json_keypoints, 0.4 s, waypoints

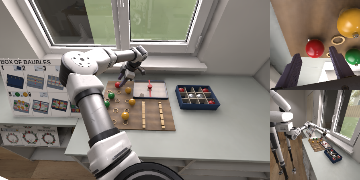R 774 268 60, -14 51 -85, -87 -47 -14, 51. Base. Head 16 45. Camera 248 22 559, 68 19 -71, 28 -96 0
{"arm": {"points": [790.8, 206.8, 162.1, 804.8, 284.7, 65.2, 743.0, 251.1, 55.3]}, "base": [0.0, 0.0, 0.000], "head": [0.279, 0.787]}

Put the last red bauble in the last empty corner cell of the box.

{"arm": {"points": [786.6, 222.9, 135.7, 800.6, 300.7, 38.7, 738.8, 267.2, 28.9]}, "base": [-0.1, 0.2, 0.000]}
